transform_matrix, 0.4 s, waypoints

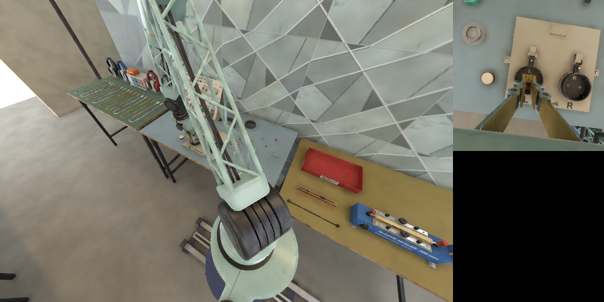R 608 -388 49, 0 -19 -98, -100 0 0, 13. Base. Camera 20 143 792, 34 -57 -75, -86 -52 0
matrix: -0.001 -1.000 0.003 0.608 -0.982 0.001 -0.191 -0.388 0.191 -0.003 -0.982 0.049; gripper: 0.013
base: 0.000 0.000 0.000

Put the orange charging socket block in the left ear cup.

matrix: -0.001 -1.000 0.003 0.608 -0.982 0.000 -0.191 -0.388 0.191 -0.004 -0.982 0.048; gripper: 0.028
